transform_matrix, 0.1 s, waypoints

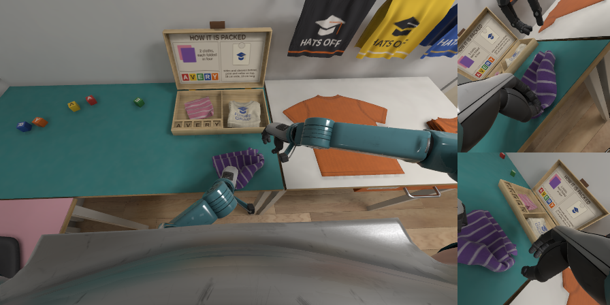R 432 -170 883, 0 0 -100, 91 42 0, 31, tips 15 24 124, 21 70 125, 4 70 125. L 323 -20 793, 3 0 -100, -98 19 -3, 0, tips 15 -45 121, 21 -53 123, 4 -54 123. Base. Head -3 61. Camera 110 -3 1420, 49 -2 -87, -4 -100 0
right matrix: -0.420 0.907 -0.001 0.432 0.907 0.420 0.004 -0.170 0.004 0.001 -1.000 0.883; gripper: 0.031; thumb: 0.015 0.024 0.124; index: 0.021 0.070 0.125; middle: 0.004 0.070 0.125
left matrix: -0.194 -0.981 0.026 0.323 -0.981 0.194 0.000 -0.020 -0.005 -0.026 -1.000 0.793; gripper: 0.000; thumb: 0.015 -0.045 0.121; index: 0.021 -0.053 0.123; middle: 0.004 -0.054 0.123
base: 0.000 0.000 0.000
head: -0.045 1.062

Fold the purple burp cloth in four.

right matrix: -0.420 0.907 -0.001 0.432 0.907 0.420 0.004 -0.169 0.004 0.001 -1.000 0.883; thumb: 0.015 0.023 0.124
left matrix: -0.194 -0.981 0.021 0.322 -0.981 0.194 0.002 -0.019 -0.006 -0.021 -1.000 0.794; thumb: 0.017 -0.051 0.119; index: 0.021 -0.047 0.121
